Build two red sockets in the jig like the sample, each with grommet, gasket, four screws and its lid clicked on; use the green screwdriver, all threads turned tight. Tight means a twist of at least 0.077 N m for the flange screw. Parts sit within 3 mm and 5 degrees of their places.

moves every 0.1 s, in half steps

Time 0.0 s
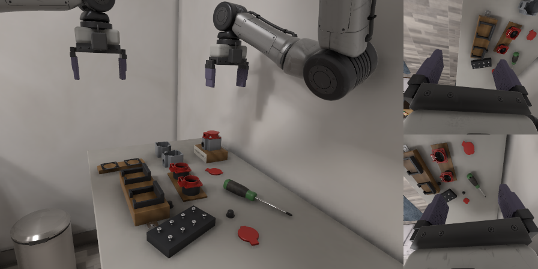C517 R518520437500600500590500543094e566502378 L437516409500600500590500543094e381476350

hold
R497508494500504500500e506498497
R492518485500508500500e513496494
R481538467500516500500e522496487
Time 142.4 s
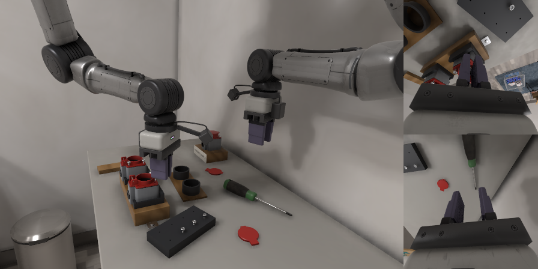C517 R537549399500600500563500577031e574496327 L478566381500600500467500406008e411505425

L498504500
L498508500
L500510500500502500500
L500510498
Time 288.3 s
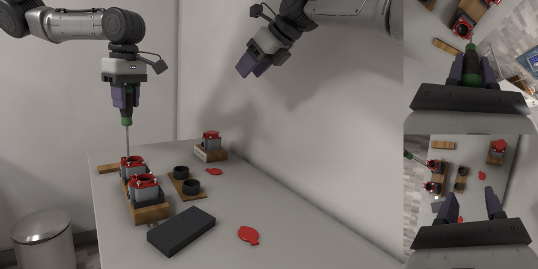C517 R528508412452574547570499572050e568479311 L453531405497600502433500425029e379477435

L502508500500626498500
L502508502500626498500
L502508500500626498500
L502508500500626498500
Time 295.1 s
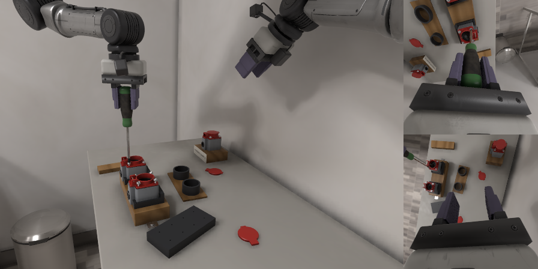C517 R528508412452574547570499572050e568479311 L453532405500600503400500508029e386470447

L502506500502626498500
L504506499502626500500
L502506500500626500500
L502504500500616498500
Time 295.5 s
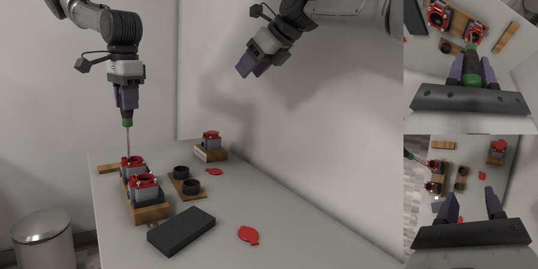C517 R528508412452574547570499572050e568479311 L454532405502600502445500583029e398461459

L500498500500572498500
L500492498502516498500e496500499
L500488500502454500500e451534469
L500490500500408500500
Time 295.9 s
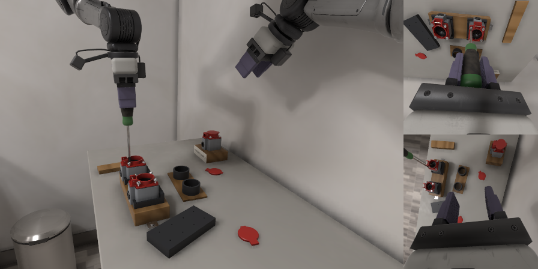C517 R528508412452574547570499572050e568479311 L454531405503600501459500591029e398460460

L498496500500384500500
L500498502502378500500
L498500500500376500500
L498500500500376500500
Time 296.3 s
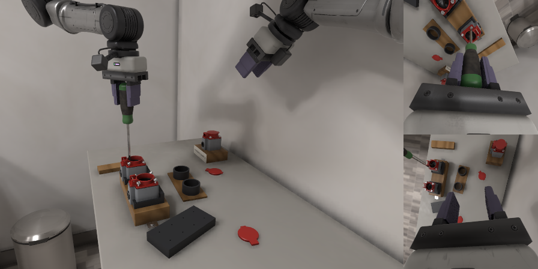C517 R528508412452574547570500572050e568479311 L454530406501600503404500528029e386470448

L498502500500378500500
L498502500502378500500
L498500500502378500500e475528445
L498500498500380500500
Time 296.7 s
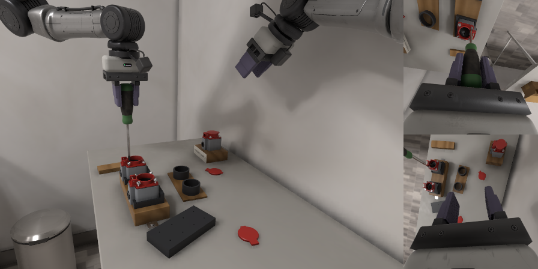C517 R528508412452574547570500572050e568479311 L453530405498600503418500443029e379477435

L500500500500380500500
L500502498500378500500
L500500498500378500500
L500500498500378500500e485526429
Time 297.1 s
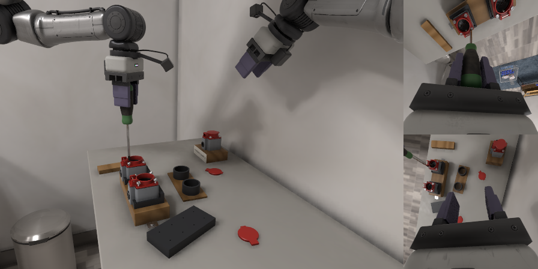C517 R528508412452574547570500572050e568479311 L453530405496600500491500400029e374483421

L500500498500376500500
L502500498502376500500
L502500498500376500500
L502500498500378500500
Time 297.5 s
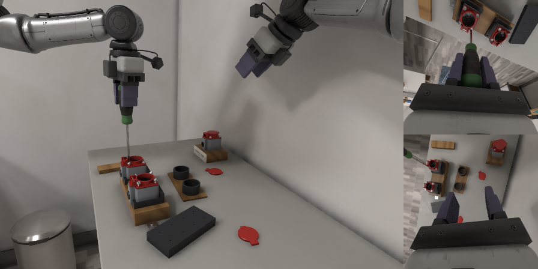C517 R528508412452574547570500572050e568479311 L453530405497600498564500423029e373488404

L502500500500378500500
L502500498502378500500e512514403
L502500498500376500500
L502500500500376500500
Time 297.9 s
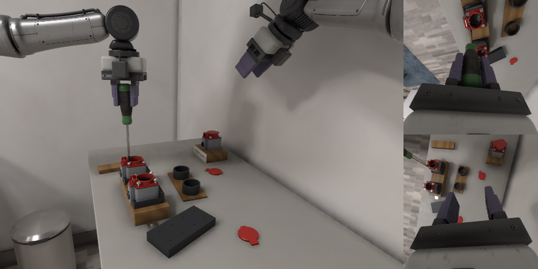C517 R528508412452574547570500572050e568479311 L453530405500600496600500502029e375491383

L504500501500376500500
L504500501502376500500
L502498500500378500500
L502498500500378500500
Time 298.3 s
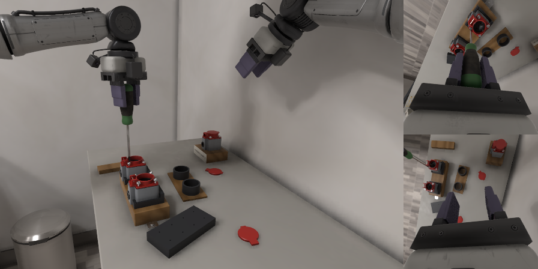C517 R528508412452574547570500572050e568479311 L453531405504600498551500586029e386491358

L502498502500376500500
L504500501502380502500e595472405
L502500502502418502500
L502498502502466500500
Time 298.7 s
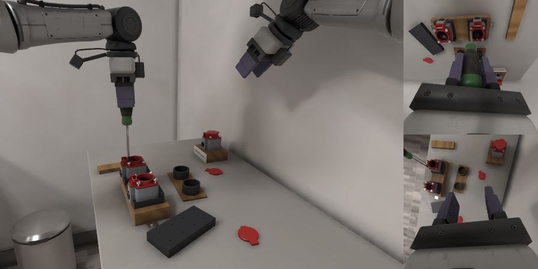C517 R528508412452574547570499572050e568479311 L454531405503600501475500597029e403486339

hold
L502498502500500500500
hold
hold
